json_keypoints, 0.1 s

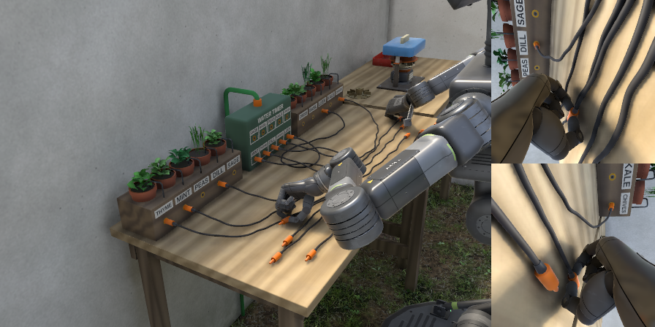R 401 -502 802, -2 -67 -74, 100 -3 0, 3, tips 18 34 106, 19 59 107, 7 44 69, -10 40 61, -21 40 55. L 424 327 803, 14 66 -74, -98 20 -1, 1, tips 17 -36 105, 18 -61 107, 7 -44 72, -10 -40 64, -22 -39 58. Base. Camera -141 1270 1524, 53 -73 -44, -83 -56 -6
{"right": {"points": [403.3, -421.1, 890.4, 389.5, -501.5, 801.6, 412.1, -502.2, 801.7], "thumb": [17.9, 33.8, 105.6], "index": [19.0, 58.6, 107.5], "middle": [6.7, 44.1, 68.8], "ring": [-9.7, 40.2, 60.9], "little": [-20.8, 39.9, 55.2]}, "left": {"points": [407.7, 248.5, 892.2, 413.7, 329.5, 803.2, 434.6, 325.3, 803.4], "thumb": [17.4, -36.1, 104.9], "index": [18.2, -61.2, 106.9], "middle": [6.5, -43.9, 71.9], "ring": [-9.5, -40.0, 63.6], "little": [-21.5, -39.2, 57.7]}, "base": [0.0, 0.0, 0.000]}

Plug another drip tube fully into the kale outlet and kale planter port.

{"right": {"points": [402.6, -421.1, 888.3, 389.8, -501.5, 799.6, 409.8, -502.1, 799.6], "thumb": [18.4, 40.9, 101.7], "index": [19.8, 50.1, 103.2], "middle": [6.7, 44.1, 66.9], "ring": [-9.8, 40.2, 58.8], "little": [-20.5, 39.8, 54.5]}, "left": {"points": [406.2, 248.0, 888.9, 412.1, 329.0, 800.0, 431.7, 325.1, 800.0], "thumb": [18.3, -42.1, 102.0], "index": [19.8, -53.2, 103.6], "middle": [6.5, -43.9, 68.5], "ring": [-9.5, -39.9, 60.2], "little": [-20.3, -40.2, 55.3]}, "base": [0.1, 0.0, 0.000]}
